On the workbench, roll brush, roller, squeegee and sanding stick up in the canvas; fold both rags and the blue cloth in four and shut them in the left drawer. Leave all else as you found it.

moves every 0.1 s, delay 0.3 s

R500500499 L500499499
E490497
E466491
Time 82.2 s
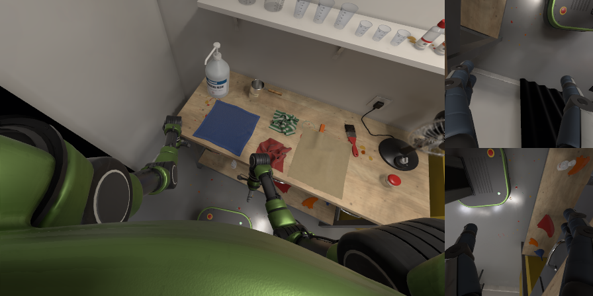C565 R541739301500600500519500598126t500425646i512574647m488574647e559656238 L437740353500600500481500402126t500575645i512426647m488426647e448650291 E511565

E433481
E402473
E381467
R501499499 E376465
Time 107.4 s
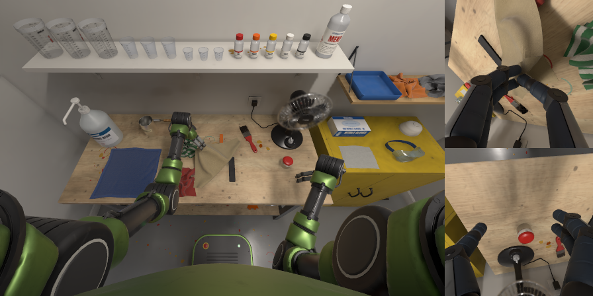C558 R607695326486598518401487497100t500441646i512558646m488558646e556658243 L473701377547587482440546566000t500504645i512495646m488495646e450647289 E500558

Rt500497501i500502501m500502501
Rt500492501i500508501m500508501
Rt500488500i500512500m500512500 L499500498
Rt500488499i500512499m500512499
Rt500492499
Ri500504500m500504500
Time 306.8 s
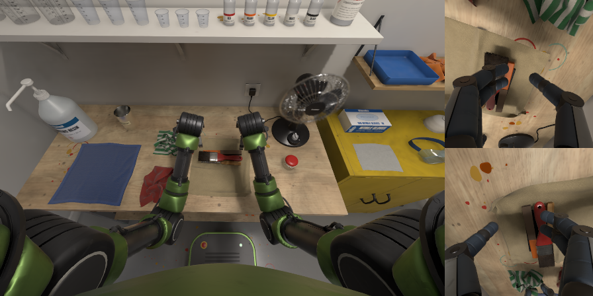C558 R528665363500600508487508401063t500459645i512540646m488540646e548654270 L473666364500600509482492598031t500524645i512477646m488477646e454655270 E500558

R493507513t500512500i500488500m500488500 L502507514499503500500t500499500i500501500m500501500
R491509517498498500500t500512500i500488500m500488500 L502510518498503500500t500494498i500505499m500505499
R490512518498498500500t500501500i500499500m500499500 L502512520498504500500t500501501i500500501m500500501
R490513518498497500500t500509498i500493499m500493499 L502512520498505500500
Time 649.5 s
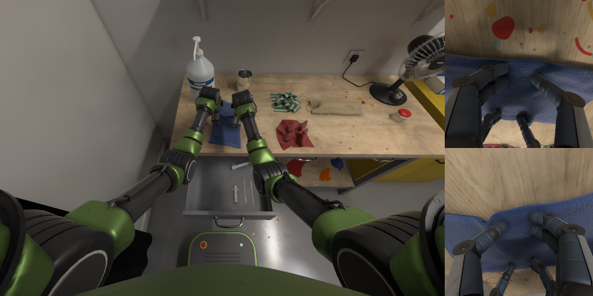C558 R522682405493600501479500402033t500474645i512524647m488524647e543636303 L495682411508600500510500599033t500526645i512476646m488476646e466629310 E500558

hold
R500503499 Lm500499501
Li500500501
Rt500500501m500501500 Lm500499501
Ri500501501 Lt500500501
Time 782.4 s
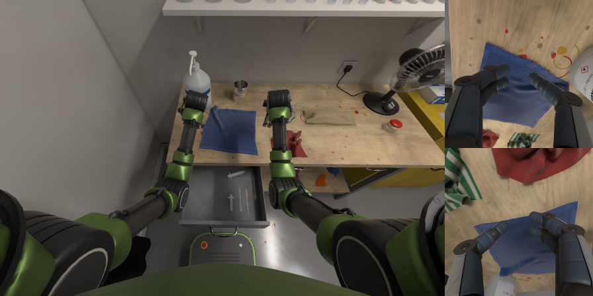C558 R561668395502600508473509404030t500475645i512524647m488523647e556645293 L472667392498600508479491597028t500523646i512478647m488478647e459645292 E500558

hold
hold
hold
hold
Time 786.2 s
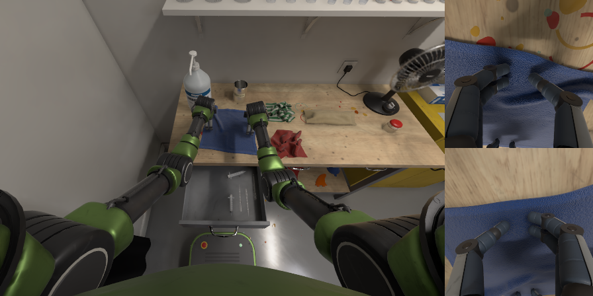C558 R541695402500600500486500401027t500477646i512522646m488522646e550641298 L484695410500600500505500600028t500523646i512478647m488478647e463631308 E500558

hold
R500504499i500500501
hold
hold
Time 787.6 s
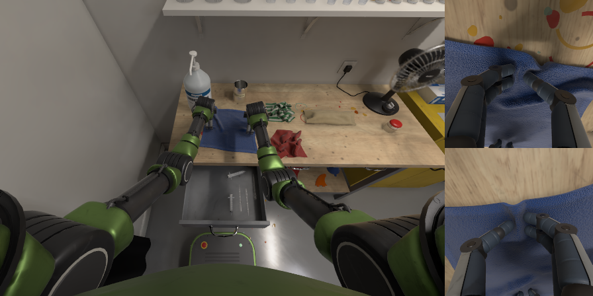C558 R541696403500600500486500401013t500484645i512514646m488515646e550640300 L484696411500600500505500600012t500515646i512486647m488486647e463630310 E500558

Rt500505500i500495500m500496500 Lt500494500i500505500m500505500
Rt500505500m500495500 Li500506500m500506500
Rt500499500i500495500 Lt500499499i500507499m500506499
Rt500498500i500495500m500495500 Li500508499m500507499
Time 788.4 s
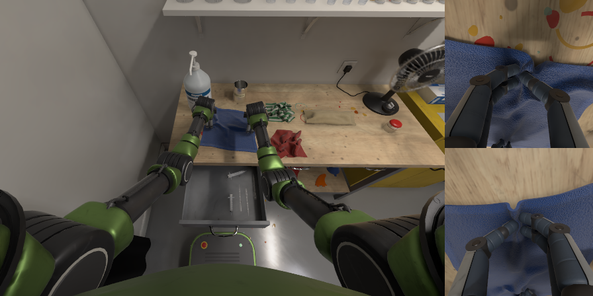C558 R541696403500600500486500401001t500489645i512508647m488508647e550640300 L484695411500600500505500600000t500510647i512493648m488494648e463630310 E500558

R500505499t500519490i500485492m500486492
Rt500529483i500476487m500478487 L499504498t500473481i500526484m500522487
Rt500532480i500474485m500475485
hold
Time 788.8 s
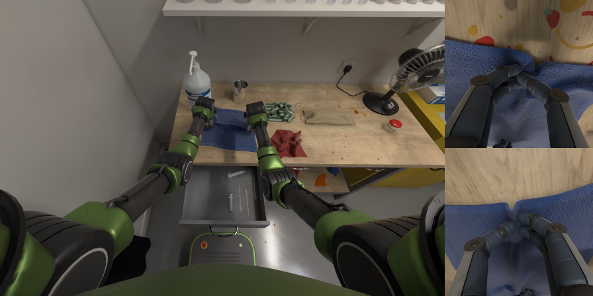C558 R541696403500600500486500401000t500488646i512506647m488505647e550640300 L484695412500600500505500600000t500503643i512494647m488498645e463630310 E500558

Rt500530481m500476486
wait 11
R500502499 L499502498
R500499499 L499500498
R500496499 L499496498
R500492498 L499492498
R500487498 L499488498i500525485
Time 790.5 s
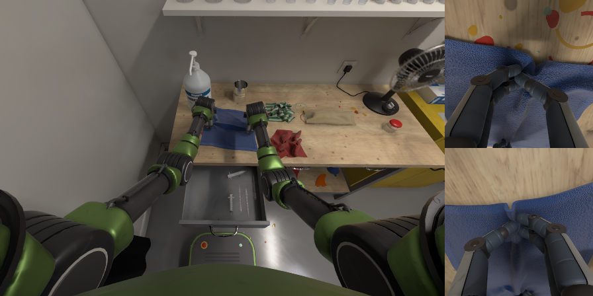C558 R541696403500600500486500401000t500490644i512504646m488504646e550640299 L484695411500600500505500600000t500502643i512495647m488498645e463630310 E500558

R500483498 L500483498t500477484i500520488
R500480498 L500480498
R500479499 L500479498
R500485499 L500485499
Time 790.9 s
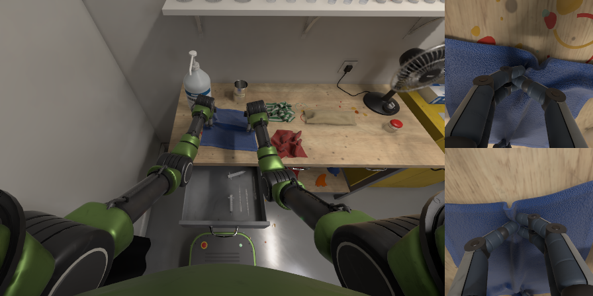C558 R541693402500600500486500401000t500490644i512504646m488504646e550641298 L484693410500600500505500600000t500497640i512501644m488501644e462631308 E500558

R500492499 L500492499
hold
hold
Lt500483490i500515492m500515492
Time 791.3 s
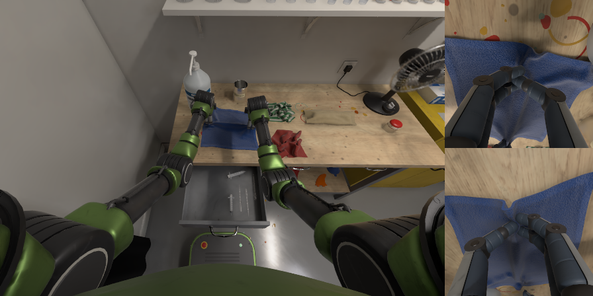C558 R541687402500600500486500401000t500490644i512504646m488504646e550640299 L484687410500600500505500600000t500497641i512501644m488501644e462631308 E500558

Lt500487492i500511494m500512494
L501500500t500496496i500502497m500503497
L502500502t500515502i500486502m500486502
L502500503t500526503i500475503m500479502
L501500501t500529504m500477503
L500501499t500519503i500483502m500482502
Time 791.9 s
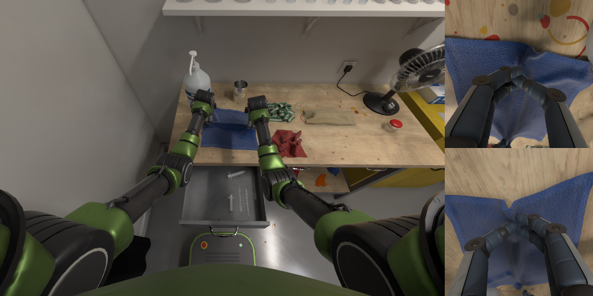C558 R541687402500600500486500401000t500490644i512504646m488504646e550640299 L484687411500600500505500600000t500499641i512498644m488499644e463631308 E500558

L500502498i500493500
L500502498m500496500
L500502498
L500502499
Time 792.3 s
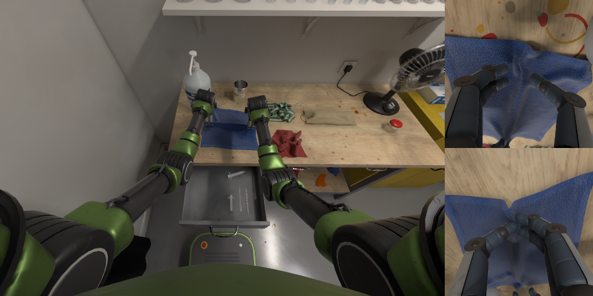C558 R541687402500600500486500401000t500490644i512504646m488504646e550640299 L484687411500600500505500600032t500525644i512476647m488477647e463630309 E500558

L500503499
L500504499t500499501i500501500m500501500
L499506499
L499508498t500499500
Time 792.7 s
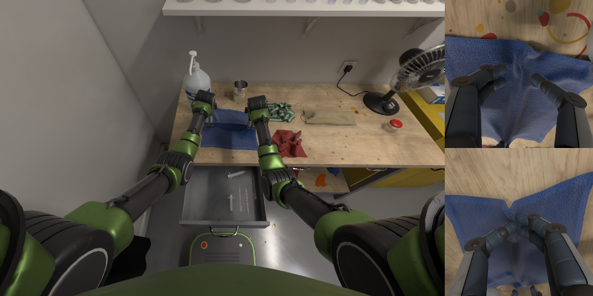C558 R541687402500600500486500401000t500490644i512504646m488504646e550640299 L485688411500600500505500600037t500528645i512473647m488473647e463630309 E500558

L499508498
L500506498
hold
L500500499
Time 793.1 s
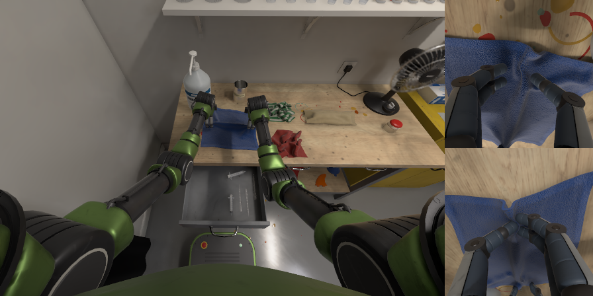C558 R541687402500600500486500401000t500490644i512504646m488504646e550640299 L484691411500600500505500600035t500527646i512474647m488474647e463630309 E500558

hold
hold
L500502499
L500506499
L500508498
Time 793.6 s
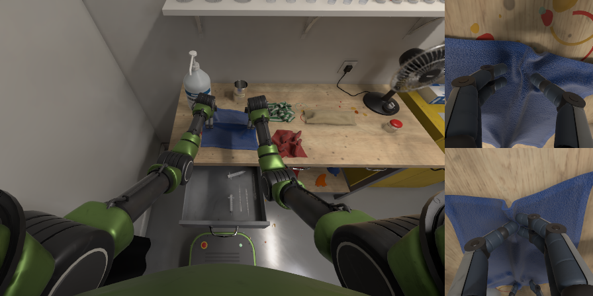C558 R541687402500600500486500401000t500490644i512504646m488504646e550640299 L484692411500600500505500600035t500526645i512474647m488474647e463630309 E500558

L500508498
L499506498
L499505499
L499503499
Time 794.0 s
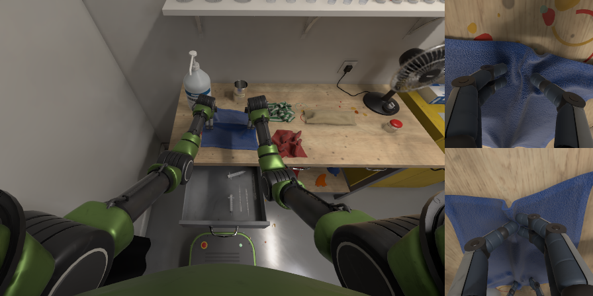C558 R541687402500600500486500401000t500490644i512504646m488504646e550640299 L485694411500600500505500600035t500526645i512474647m488474647e463630310 E500558

L500503499
Lm500500499
R499499500 Li500500499
hold
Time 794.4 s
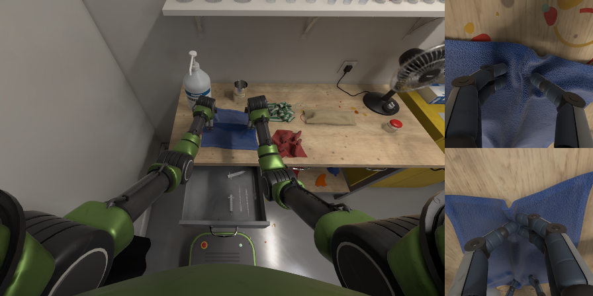C558 R541687402500600500486500401000t500490644i512504646m488504646e550640299 L484696412500600500505500600035t500526645i512474647m488474647e463629310 E500558

hold
Li500501500
L499502498t500498500i500502500m500502500
Lt500493498i500505499m500505499
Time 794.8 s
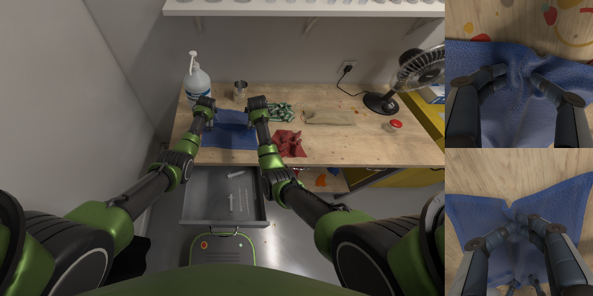C558 R541687402500600500486500401000t500490644i512504646m488504646e550640299 L485696412500600500505500600035t500526645i512474646m488474646e463629311 E500558

Lt500489496i500508498m500508498
Lt500491498i500507499m500507499
Lt500493498i500506499m500506499
Lt500486495i500513497m500513497
Lt500476488i500521492m500521492
Lt500478489i500520493m500520493
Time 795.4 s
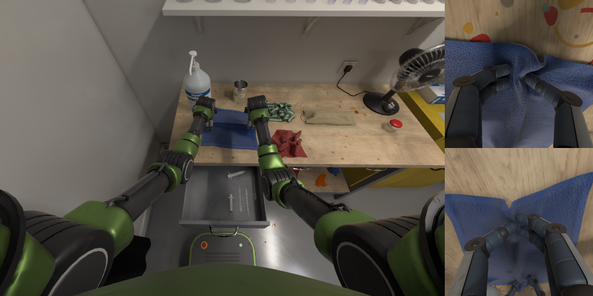C558 R541687402500600500486500401000t500490644i512504646m488504646e550640299 L484696412500600500505500600020t500517642i512480645m488480645e463629310 E500558

Li500516494m500516494
Lt500483492i500516494m500516494
Lt500482491i500517493m500517493
hold
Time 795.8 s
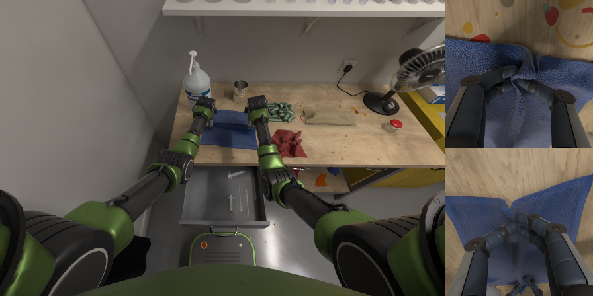C558 R541687402500600500486500401000t500490644i512504646m488504646e550640299 L484696412500600500505500600000t500506639i512490643m488490643e463629310 E500558

Lt500481489i500518492m500518492
hold
hold
Lt500480489
Lm500518491
Li500519491
Lt500480488m500519491
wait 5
L500498498
L500496498
L500493498
L500490499
L500486499
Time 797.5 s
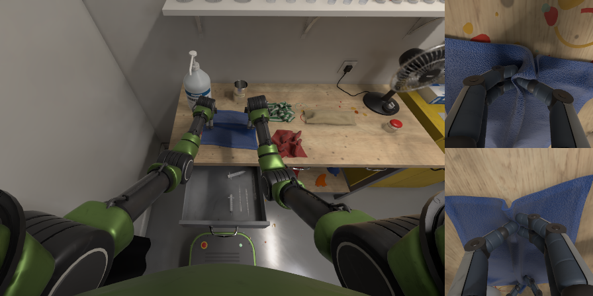C558 R541687402500600500486500401000t500490644i512504646m488504646e550640299 L484696412500600500505500600000t500505640i512490644m488490644e463629310 E500558

L500483499
L500480498
L499480498
L499485499
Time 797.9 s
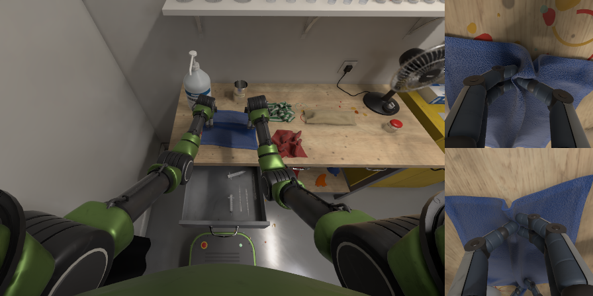C558 R541687402500600500486500401000t500490644i512504646m488504646e550640299 L484693411500600500505500600000t500505640i512491644m488490644e463630309 E500558

hold
L500496499
hold
hold
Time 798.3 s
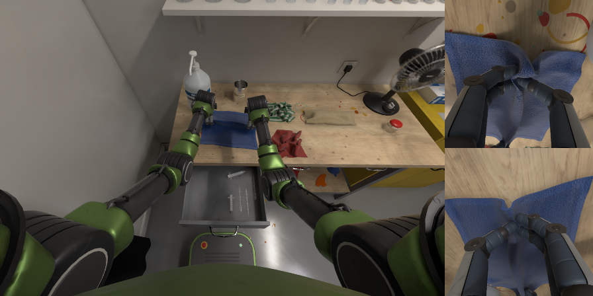C558 R541687402500600500486500401000t500490644i512504646m488504646e550640299 L484687411500600500505500600000t500505640i512491644m488490644e463630309 E500558

hold
R500494499500501500500 L499494498
R500489498500502500500 L499488498
R500482498500504500500 L499481498
R500478497500505500500 L500476497
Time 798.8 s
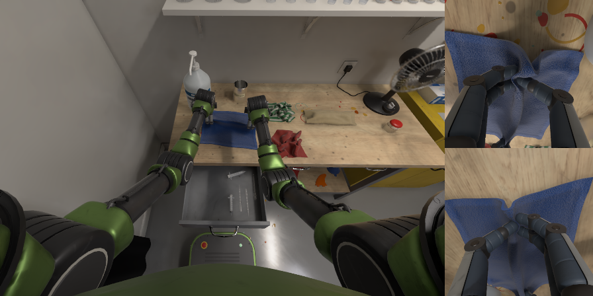C558 R541687402500600500486500401000t500490644i512504646m488504646e550640299 L485686411500600500505500600000t500505640i512491644m488490644e463630309 E500558

R500475497500506500500 L500473496
R500474496500506500500 L500472495
R500474495 L500471494
R500474495 L499472493500499500500
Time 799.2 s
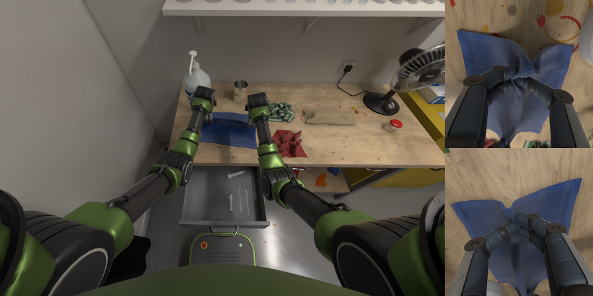C558 R541682402500600500482500402000t500490644i512504646m488504646e550640299 L484681411500600500505500600000t500505640i512491644m488490644e463630309 E500558

R499475495 L498472492
R498474494 L497473491500498501500
R497474493500499500500 L497474489
R497474492 L497475487500498500500
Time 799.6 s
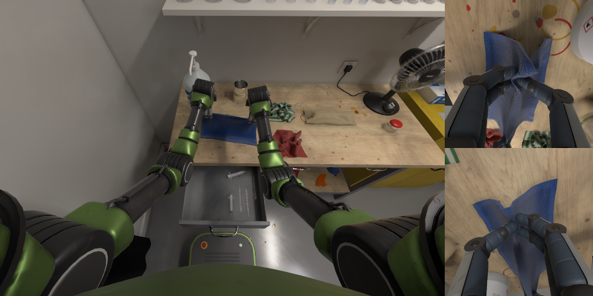C558 R541673400500600500477500403000t500490644i512504646m488504646e549639300 L484672409500600500505500600000t500505640i512491644m488490644e463631309 E500558

R497476490500498500500 L496477484500498500500
R497477488500498500500 L496479481500498500500
R496480485500498500500 L495482478500498500500
R496482482500498500500 L495484476500498500500
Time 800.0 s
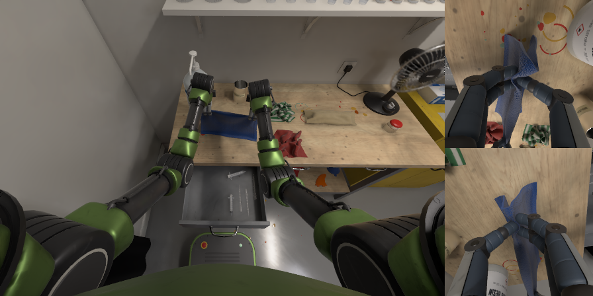C558 R541665399500600500478500403000t500490644i512504646m488504646e549639301 L483663406500600500503500600000t500505640i512491644m488490644e463632307 E500558

R496484480500497500500 L495486475499498500500
R496486478 L496488474499498500500
R496489476499498500500 L496490474499497500500
R496491475499498500500 L496493473
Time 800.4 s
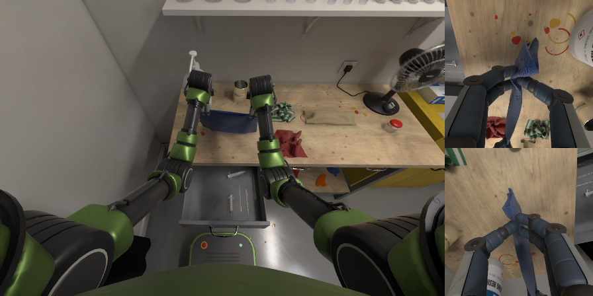C558 R540657394500600500480500402000t500490644i512504646m488504646e548640300 L482656399500600501500499600000t500505640i512491644m488490644e462635304 E500558

R496494474500497500500 L496495472500498500500
R496495474 L496496472500498500500
R497496474500498500500 L496497471500498500500
R497497474499498500500 L497497471500498500500
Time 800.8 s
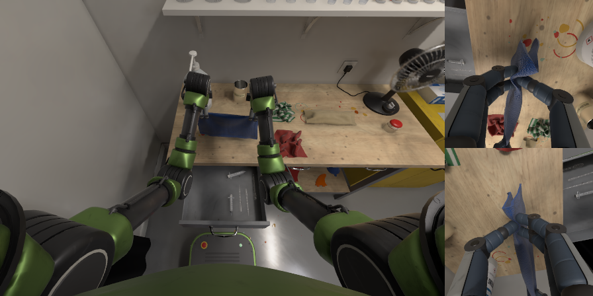C558 R538653386500600500483500401000t500490644i512504646m488503646e548642296 L481653391500600500497500600000t500505640i512491644m488490644e462639300 E500558

R497498474499498500500 L497498472500498500500
R497498474500498500500 L498498472499498500500
R498498474500498500500 L498498472499498500500
R498498474500498500500 L498499471500498500500
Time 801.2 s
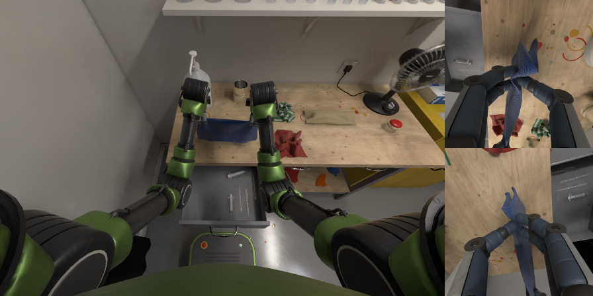C558 R537652378500600500486500401000t500490644i512504646m488503646e548646290 L479652381500600501495499600000t500505640i512491644m488490644e461643293 E500558

R499499474500498500500 L498499471500498500500
R499499474500498500500 L499499471500498500500
R499500474 L499500472
R500501474 L500500472
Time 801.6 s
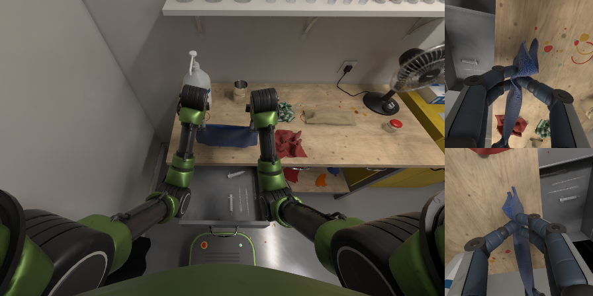C558 R536652370500600500488500401000t500490644i512504646m488503646e549649285 L479651373500600500493500600000t500505640i512491644m488490644e460647287 E500558

R500501474500499500500 L500501472500499501500
R500502474 L500502471
R500502474 L500503471
R500503474499499500500 L500503472499499500500
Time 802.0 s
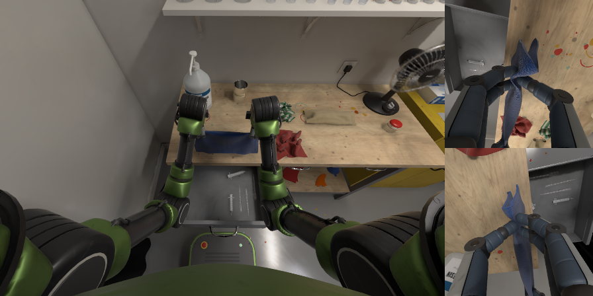C558 R536652361499600500490500401000t500490644i512504646m488503646e550652278 L478651363500600500491500600000t500505640i512491644m488490644e459650280 E500558

R500503476 L499503475
R500503480 L499503478
R500503484 L500503483
R500502488 L500502487
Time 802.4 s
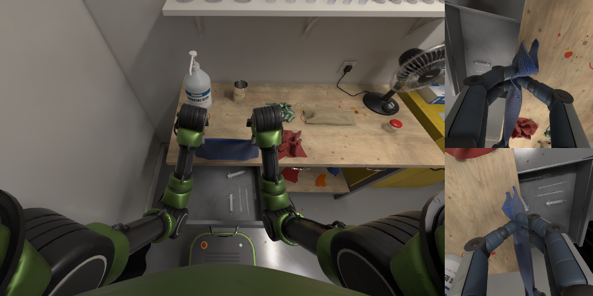C558 R536653352499600500491500400000t500490644i512504646m488503646e551654271 L478652352499600500490499599000t500505640i512491644m488490644e458653273 E500558

hold
L500500496
hold
hold
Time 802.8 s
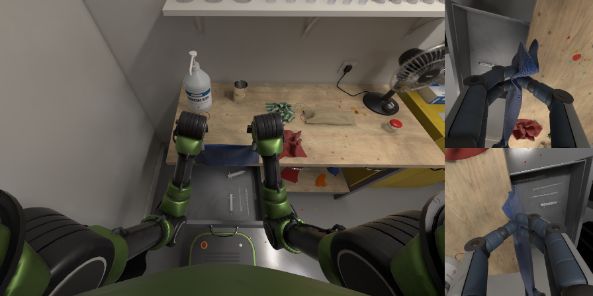C558 R536654346499600500491500400000t500490644i512504646m488503646e552656266 L478654346500600500489500599000t500505640i512491644m488490644e457655268 E500558

hold
hold
hold
hold
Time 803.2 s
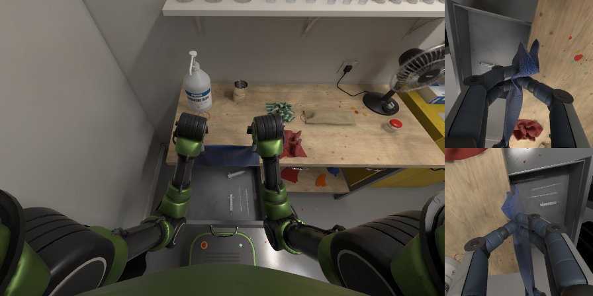C558 R536654345499600499491499400000t500490644i512504646m488503646e552656266 L478654345500600500489500599000t500505640i512491644m488490644e456655268 E500558

hold
hold
hold
hold
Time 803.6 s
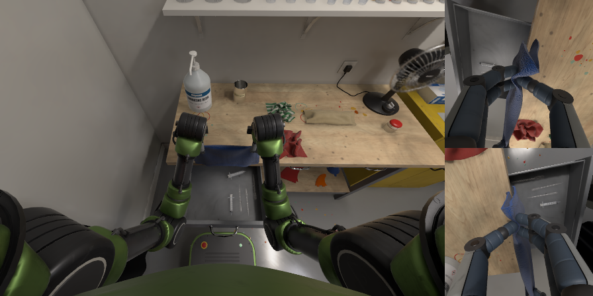C558 R536654345499600499491499400000t500490644i512504646m488503646e552656266 L478654345500600500489500599000t500505640i512491644m488490644e456655268 E500558

hold
hold
hold
hold
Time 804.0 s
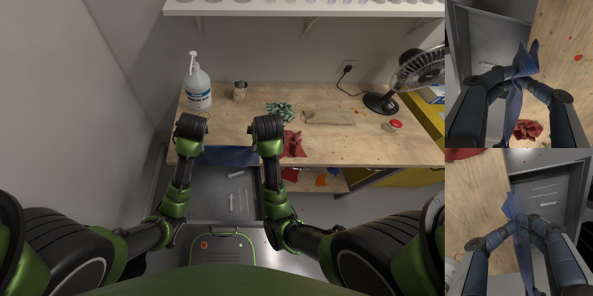C558 R536654345499600499491499400000t500490644i512504646m488503646e552656266 L478654345500600500489500599000t500505640i512491644m488490644e456655268 E500558

R500500498
R500502494 L499501495
R500504490 L499504490
R501508485 L499508485
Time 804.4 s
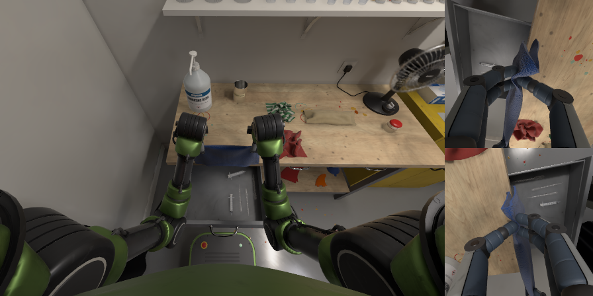C558 R536654345499600499491499400000t500490644i512504646m488503646e552656266 L478654345500600500489500599000t500505640i512491644m488490644e456655268 E500558

R501512482 L499512482
R501516482 L498516483
R501520485 L499520485
R501522490 L499523490
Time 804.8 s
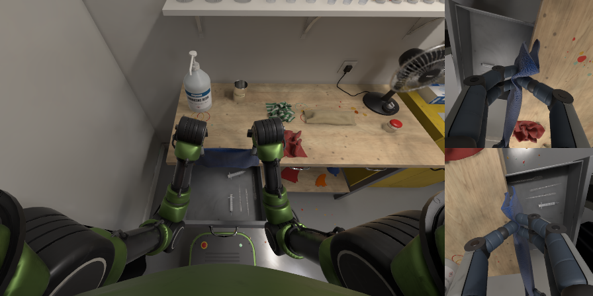C558 R536656342499600499491499400000t500490644i512504646m488503646e552656263 L478656342500600500489500599000t500505640i512491644m488490644e455656265 E500558

R500524495 L499524494
R500523500 L499523500
R500521505 L500521505
R500516511 L500516512
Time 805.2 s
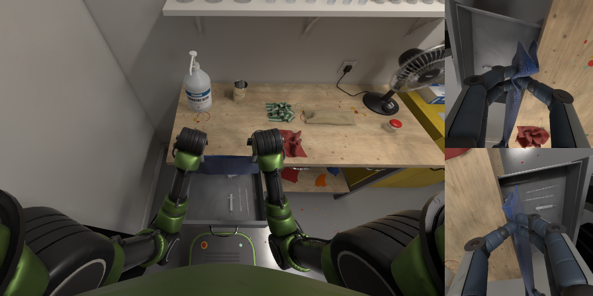C558 R537662338499600499491499400000t500490644i512504646m488503646e555658254 L478662338500600500489500599000t500505640i512491644m488490644e452657257 E500558

R500512518 L500512517
R500508522 L500508521
R500506524 L500506523
R500504524500500500500 L500504524500500500500
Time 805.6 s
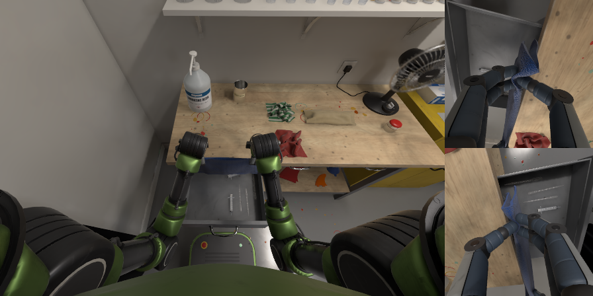C558 R537670340499600499491499400000t500490644i512504646m488503646e556658251 L478670341500600499489501599000t500505640i512491644m488490644e451658254 E500558

R500503524499500500500 L499503524499500500500
R500502524498500500500 L499502524498500500500
R500502524 L500502524
R500503524499500500500 L500503524499500500500
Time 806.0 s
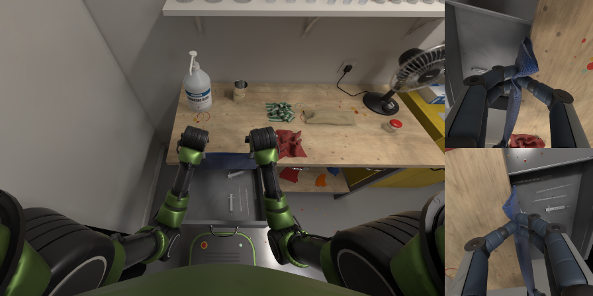C558 R537673349499600499491499400000t500490644i512504646m488503646e554657257 L478672349500600499489501599000t500505640i512491644m488490644e453657259 E500558

R500504523499500500500 L500504524499500500500
R500505523499500500500 L500505523499500500500
R500506523499500500500 L500506523499500500500
R500507523499500500500 L500507523499500500500
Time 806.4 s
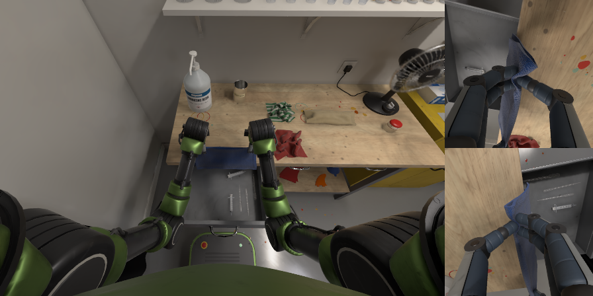C558 R537674357499600496491496400000t500490644i512504646m488503646e553656265 L478674357500600497489503599000t500505640i512491644m488490644e455655267 E500558

R500507523499500500500 L500507523499500500500
R500508523499500500500 L500508522499500500500
R501508522499500500500 L499508522499500499500
R500508522499500500500 L499508522499500499500
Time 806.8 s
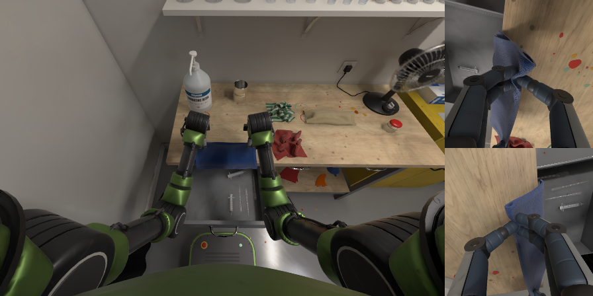C558 R536676366499600494491494401000t500490644i512504646m488503646e552654272 L478676366499600495489505599000t500505640i512491644m488490644e456653274 E500558

R500509522499500500500 L499509522499500500500
R500510522499500500500 L500509522499500500500
R500511521499500500500 L500511521
R500511521 L500511521499499500500
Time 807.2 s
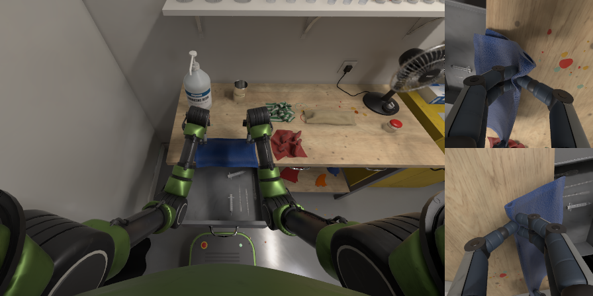C558 R537680374499600492491492401000t500490644i512504646m488503646e551651279 L478679374500600493490507599000t500505640i512491644m488490644e457650281 E500558

R500511521499500500500 L500511521
R500510521 L500510521499500500500
R500510521499500500500 L500510521
R500509522 L500509522
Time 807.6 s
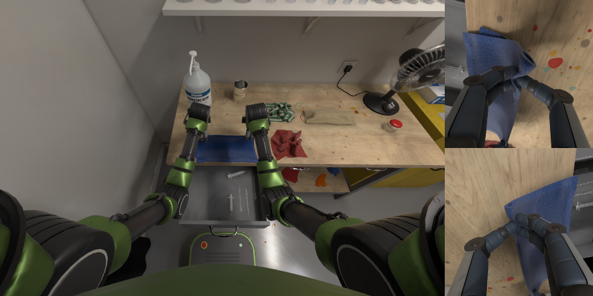C558 R537684382499600491491491401000t500490644i512504646m488503646e550648286 L478683382500600491489509599000t500505640i512491644m488490644e458647287 E500558

R500509522 L500509522500500500500
R500508522 L500508522
R500508522 L500508522
R500507522 L499507522
